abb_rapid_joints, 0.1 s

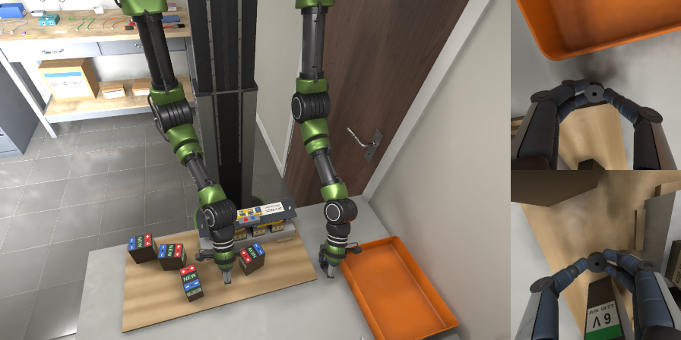R joints -16 2 70 -22 -36 -147, 503 -128 47, -1 0 -100, -100 7 1, 19, tips 0 -18 144, 12 18 146, -12 17 146. L joints 1 12 55 25 -31 143, 564 204 33, -1 0 -100, 95 -32 -1, 18, tips 0 18 143, 12 -17 145, -12 -17 146. Torso joints 844. Base. Camera 852 -163 901, -65 21 -73, 27 96 4
T_ROB_R: MoveAbsJ [-15.7,1.8,70.3,-21.6,-36.1,-146.9], vmax, fine, tool0;
T_ROB_R: g_MoveTo 18.8;
T_ROB_R: Set_thumb [0.0,-18.5,144.2];
T_ROB_R: Set_index [11.5,17.8,145.8];
T_ROB_R: Set_middle [-11.5,17.0,145.7];
T_ROB_L: MoveAbsJ [0.8,12.1,54.7,24.9,-31.1,143.0], vmax, fine, tool0;
T_ROB_L: g_MoveTo 18.0;
T_ROB_L: Set_thumb [0.0,18.0,143.2];
T_ROB_L: Set_index [11.5,-17.3,145.2];
T_ROB_L: Set_middle [-11.5,-16.9,145.5];
Set_torso [844.1];
Set_base [0.0,0.0,0.0];

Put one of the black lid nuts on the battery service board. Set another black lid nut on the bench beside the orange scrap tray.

T_ROB_R: MoveAbsJ [-15.7,2.9,66.1,-23.4,-33.0,-144.7], vmax, fine, tool0;
T_ROB_R: g_MoveTo 3.8;
T_ROB_R: Set_thumb [0.0,-5.4,139.2];
T_ROB_R: Set_index [11.5,6.6,141.7];
T_ROB_R: Set_middle [-11.5,4.7,141.4];
T_ROB_L: MoveAbsJ [0.8,13.3,50.4,27.4,-28.0,140.0], vmax, fine, tool0;
T_ROB_L: g_MoveTo 2.8;
T_ROB_L: Set_thumb [0.0,-3.5,133.7];
T_ROB_L: Set_index [11.5,0.0,138.2];
T_ROB_L: Set_middle [-11.5,1.3,138.2];
Set_base [0.1,0.0,0.0];
